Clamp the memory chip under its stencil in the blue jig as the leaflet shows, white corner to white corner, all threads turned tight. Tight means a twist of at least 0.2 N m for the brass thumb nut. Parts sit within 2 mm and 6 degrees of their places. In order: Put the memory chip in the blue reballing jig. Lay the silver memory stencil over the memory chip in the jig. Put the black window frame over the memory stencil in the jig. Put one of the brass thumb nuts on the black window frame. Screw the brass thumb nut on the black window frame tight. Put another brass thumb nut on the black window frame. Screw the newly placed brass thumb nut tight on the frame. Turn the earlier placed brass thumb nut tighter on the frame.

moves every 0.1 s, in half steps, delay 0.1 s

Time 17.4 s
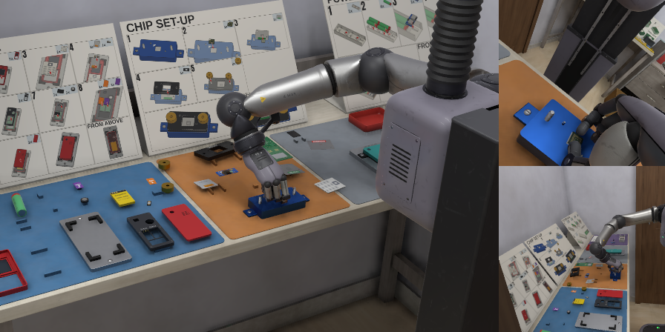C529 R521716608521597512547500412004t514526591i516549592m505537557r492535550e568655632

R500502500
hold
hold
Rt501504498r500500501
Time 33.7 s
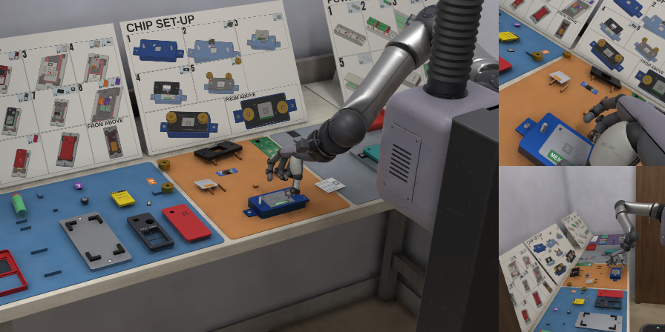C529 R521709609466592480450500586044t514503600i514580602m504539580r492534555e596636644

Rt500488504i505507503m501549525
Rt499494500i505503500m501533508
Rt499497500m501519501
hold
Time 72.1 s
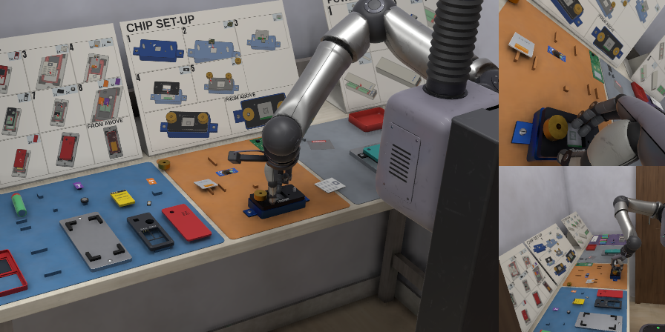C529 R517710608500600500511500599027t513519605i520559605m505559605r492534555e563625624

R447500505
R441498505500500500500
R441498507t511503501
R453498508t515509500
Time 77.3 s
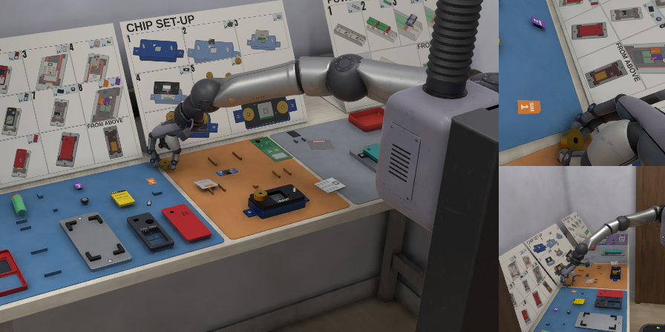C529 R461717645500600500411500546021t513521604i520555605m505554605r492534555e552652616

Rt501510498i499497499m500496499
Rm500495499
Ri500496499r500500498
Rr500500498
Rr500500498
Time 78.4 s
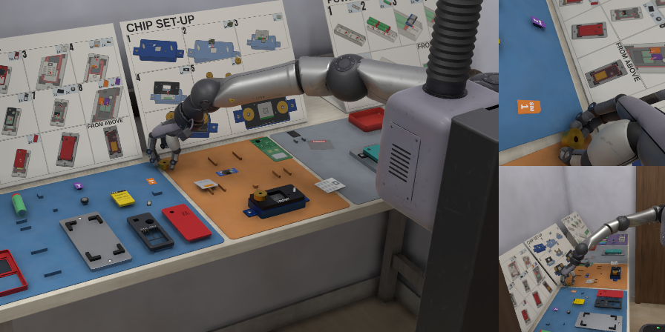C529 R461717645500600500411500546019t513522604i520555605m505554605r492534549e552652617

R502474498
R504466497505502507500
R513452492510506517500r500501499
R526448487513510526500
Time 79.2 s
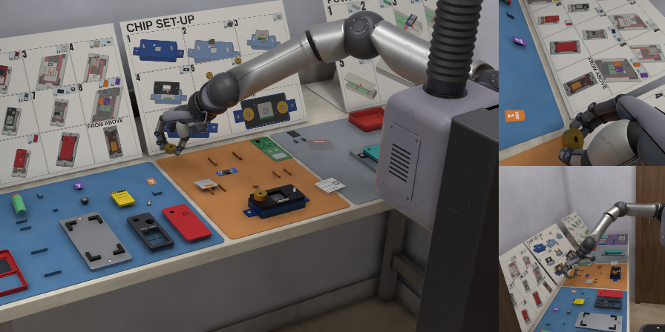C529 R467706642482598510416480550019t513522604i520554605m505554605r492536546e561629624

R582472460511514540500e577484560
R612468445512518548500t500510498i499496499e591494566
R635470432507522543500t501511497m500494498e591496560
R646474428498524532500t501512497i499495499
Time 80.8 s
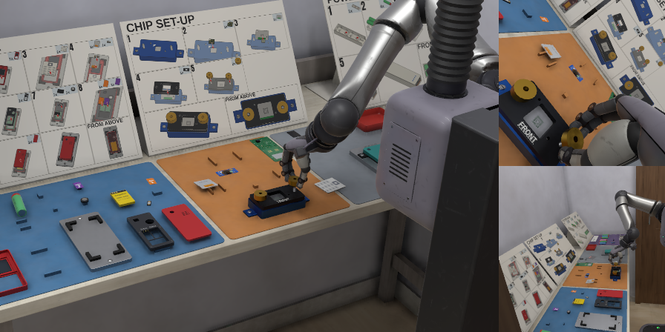C529 R530708614500600500445500584019t514522604i520554605m506553605r492536546e587619637

hold
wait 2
R500500500
R500504500
R500508498
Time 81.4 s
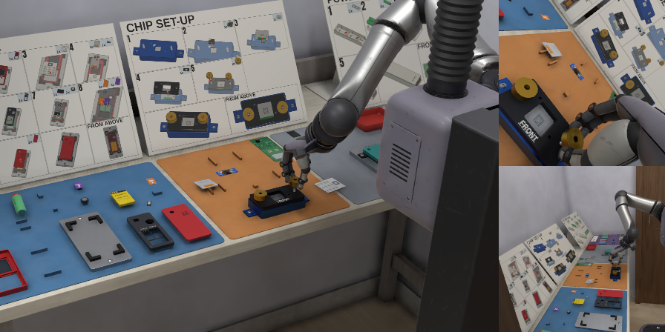C529 R530708614500600500445500584019t514522604i520554605m506553605r492536546e587619637

R500510498
R500508498
R500506500
R500506498
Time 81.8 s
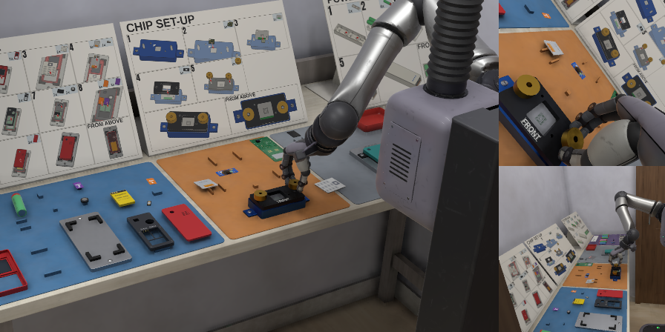C529 R530710614500600500445500584019t514522604i520555605m506553605r492536546e586620637

hold
hold
R500498498
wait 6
R500500498
R500502498500506500500t499512497m499494498
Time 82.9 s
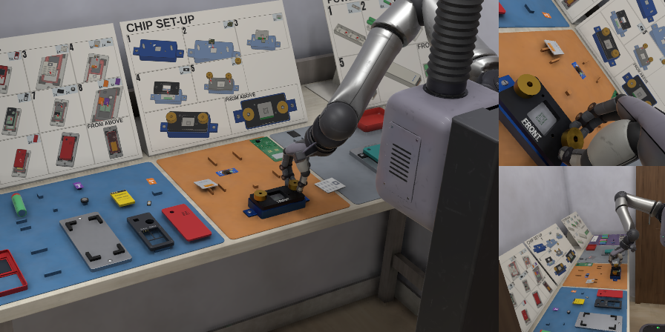C529 R530710614500600500445500584019t514522604i520555605m506553605r492536546e586620637

R500502500500540500500
R500502500500576500500
R500502500500606500500
R500500500502612500500
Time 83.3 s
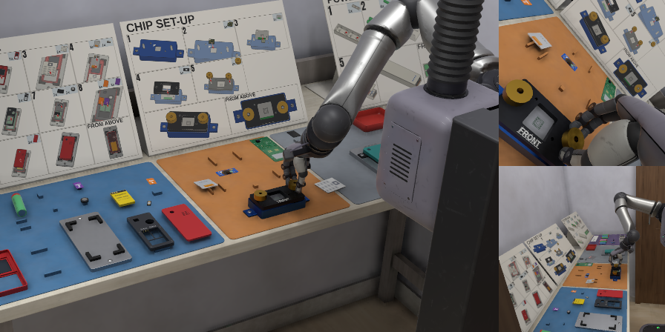C529 R530710614500600499484500599019t512522604i520554605m505553605r492536546e580623635

R502500498502584500500
hold
hold
hold
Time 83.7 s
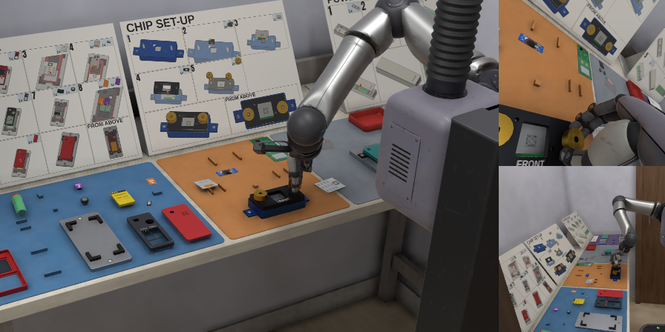C529 R530710614500600500511500599019t512522604i520554605m505553605r492536546e574626633

Rt502512497
hold
Rt501506499i499498500m500497499
Rt499500500i500499500m500500501
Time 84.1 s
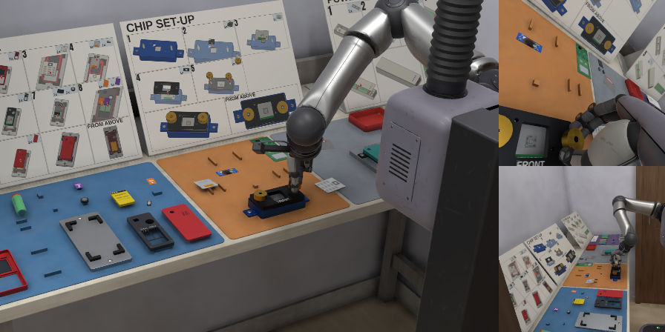C529 R530710614500600500512500599020t513522604i520555605m505554605r492536546e574626633

Rt499498500i500501500m500502500
Rt499497500i500503500m500503500
Rt499497500m500503500
Rt500498500i500503500m500503500
Rt501500500m500503500r500499503
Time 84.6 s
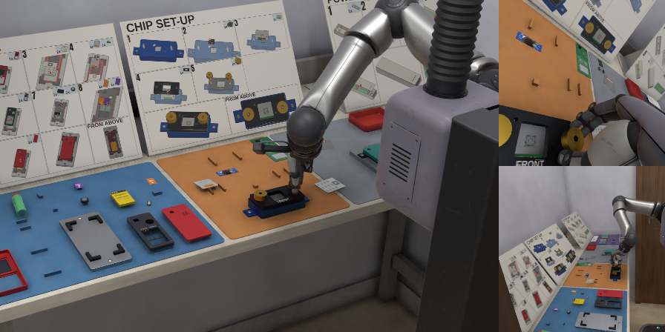C529 R530710614500600500512500599026t512519605i520558606m505557606r492536546e574626633

Rr500499504
R486500502r500500506
R461502505r500499505
R450502498498500500500r500499504
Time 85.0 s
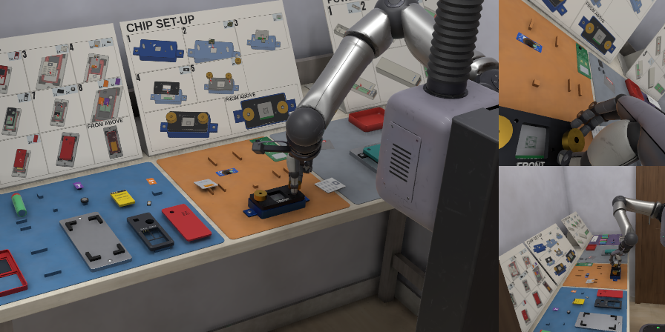C529 R527710615500600500512500599027t513519605i520559605m505559605r492535553e573626633

R458502479r500499503
R488500468
R518500472500500500500
R540498483r500500501
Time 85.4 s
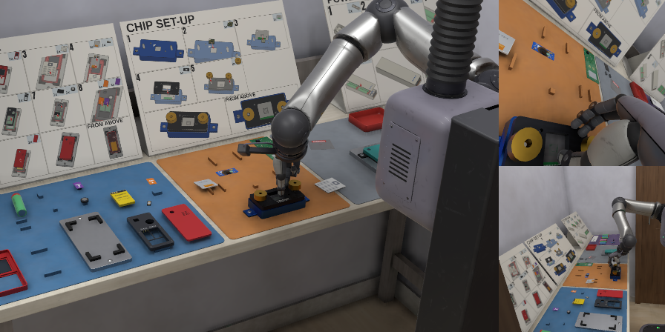C529 R524710611500600500512500599028t513519604i520559605m505560606r492534555e569628631

R554500491
R562498490m499495498
R564498486m498491498
R556498503i498495499m499490497
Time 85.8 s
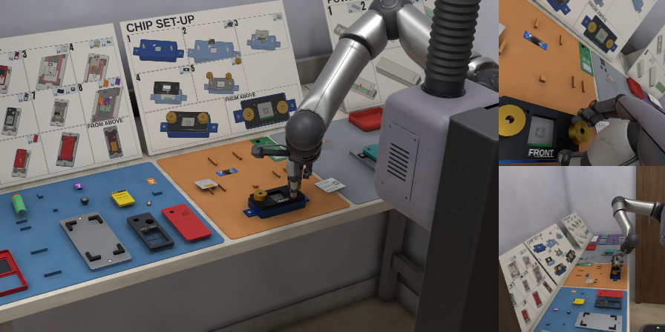C529 R532711611500600500512500599033t513519604i522567606m505561605r492534555e573626633

R538498537i497490499m499496499e547496526
R511498558i498493499m500500501
R482500550i500499500m500502501
R462500528
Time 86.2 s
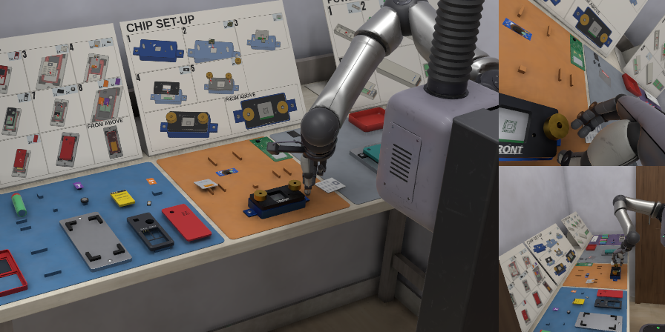C529 R536710617500600499512501599026t513519605i519558605m505558605r492534555e579625636

R450500510
R445498505i500501500
R439498506t507501500
R441498489t514503501
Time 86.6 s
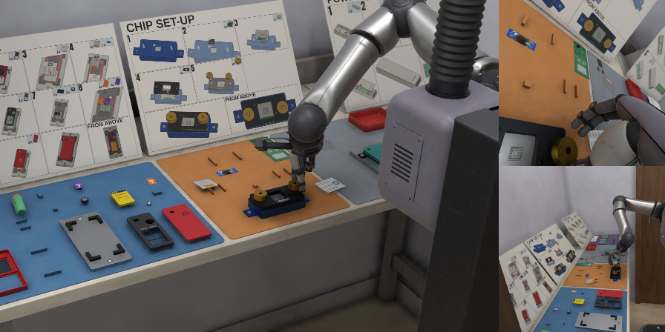C529 R530711618501600499511501599035t498511603i520559605m505559605r492534555e575627634

R451498460t519510501
R481500445t516515500
R518500450t503504500
R540498469t497500500
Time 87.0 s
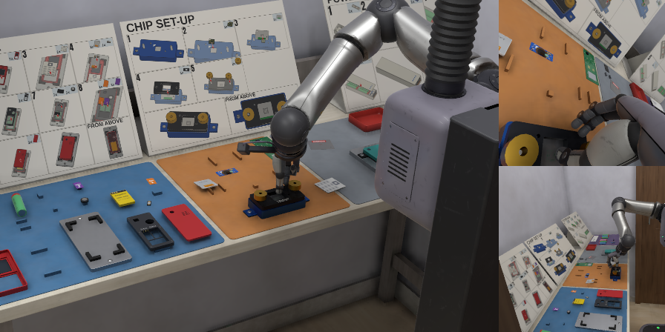C529 R524711612500600500512500599025t518522604i520559605m505559605r492534555e569627631

R552498484
R560500489
R562498488t498499500m498490498
R556498503m499490497
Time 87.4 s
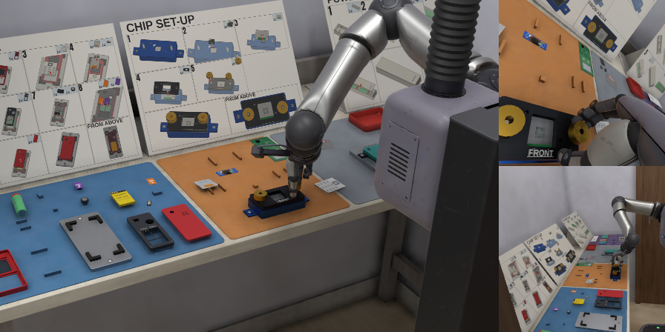C529 R532710611500600500512500599032t513520604i522567606m505561606r492534555e573626633

R538498537i498490499m500496499
R511500556i499493499m500501500
R482500550i500499500e523504513
R462500528
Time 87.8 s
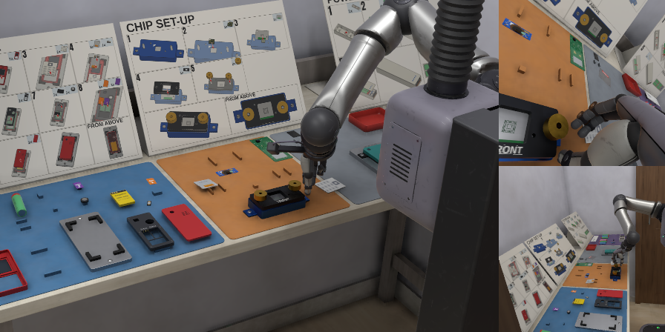C529 R536710617500600499512501599026t512519604i520558605m505559605r492534555e579625636

R450498510
R445498505
R439498504t507501501
R441498489t514503501
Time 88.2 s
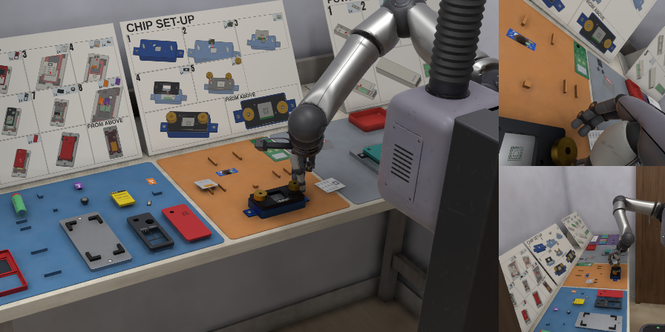C529 R530711618501600499511501599035t498512603i520559605m505559605r492534555e575627634

R451498460t520510501
R483500445t516514499
R518500450t503504500
R540498469t497500500
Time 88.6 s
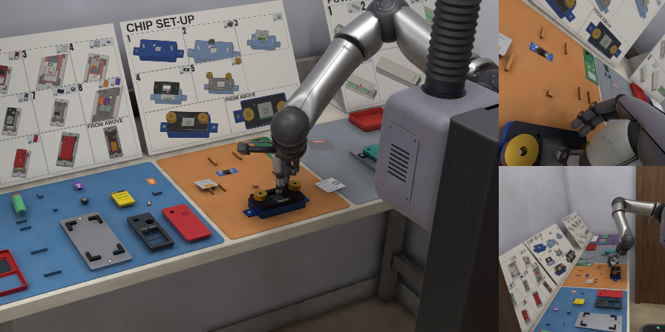C529 R524710611500600500512500599027t518521604i520559605m506562606r492534555e569627631

R552498484t495498500
R560500489t496499500m499494499
R562498488t498499500m498489498
R554500503m499490498
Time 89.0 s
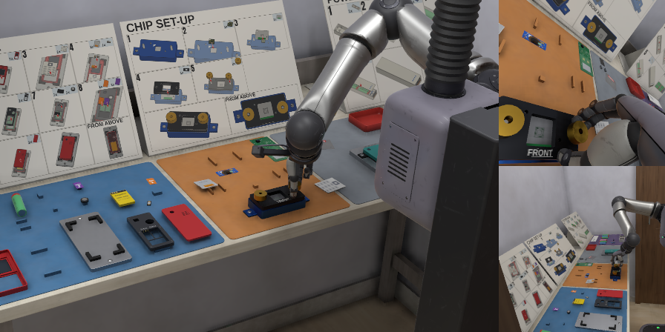C529 R532710611500600500512500599032t513520604i522567606m505561605r492534555e573626632

R538500537i498490498m500497499
R511500558i499493499m500501500
R482500550i500499500m500502501
R460500527
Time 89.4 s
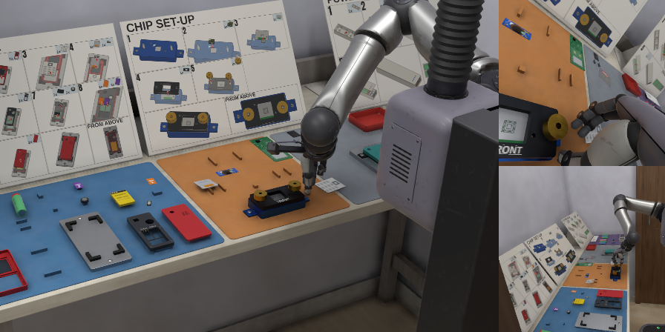C529 R536710617500600499512501599026t513519604i520557605m505558605r492534555e579625635

R448498510
R445498503i500501500
R439498504t508501501e471514488
R441498489t515503501e464518483
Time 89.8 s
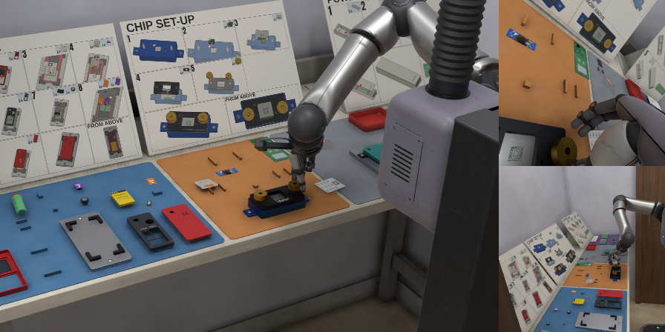C529 R530711618501600499511501599035t498512603i520559605m505559605r492534555e575626634

R451498460t519509501
R483500445t515514499
R518498450t502504500
R540498469t497500500
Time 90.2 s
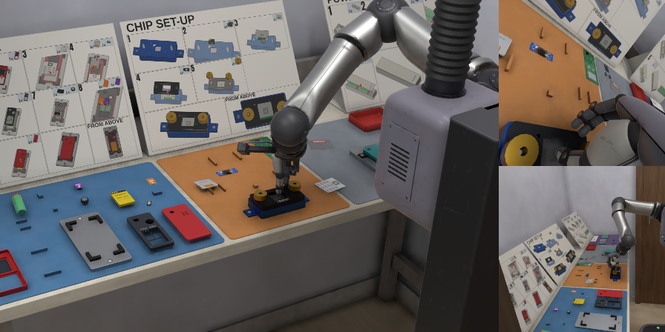C529 R524710612500600500512500599026t518521604i520559605m505560606r492534555e569628631

R552498484
R560500489t496499500
R562500488t498499500m498489497
R554500503m499490497
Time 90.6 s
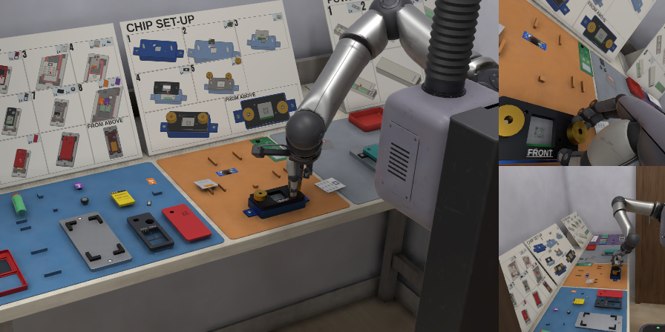C529 R532710611500600500512500599032t513520604i522567606m505561606r492534555e573626633

R538500537i498490499m500497499
R511500558i499493499m500501500
R482500550i500498500m500502501
R462500528i500501500
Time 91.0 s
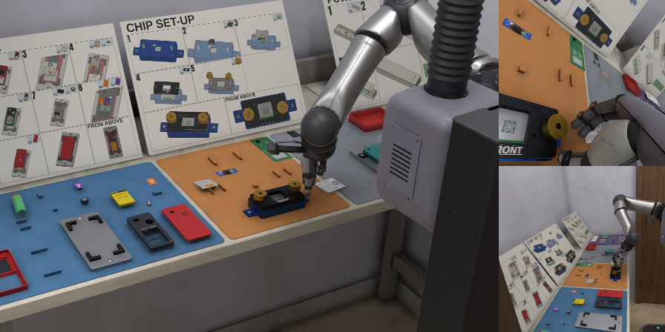C529 R536711617500600499512501599026t513519604i520557605m505558605r492534555e579625636

R450498510
R445498503
R439498504t507501501
R441498489t514503501
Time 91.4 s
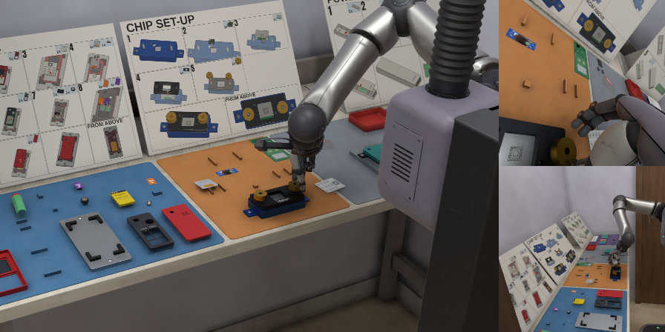C529 R528710618500600499511501599038t499509603i520559605m505559605r492534555e575626634

R451498458t519509501
R481500445t516515499
R516498450t503504500
R542496471t497500500
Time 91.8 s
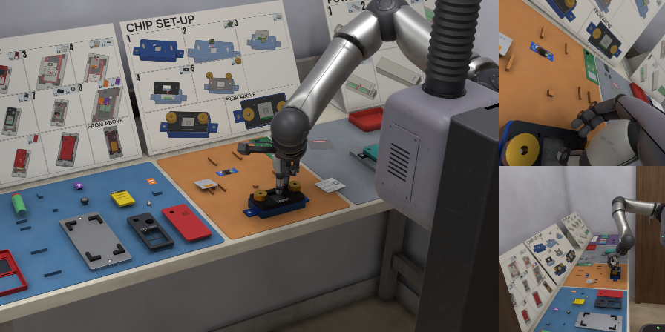C529 R524710612500600500512500599025t518521604i520559605m505559605r492534555e569627630

R552498484e519500512
R560500489
R562500486m498490498
R554500503m499490497
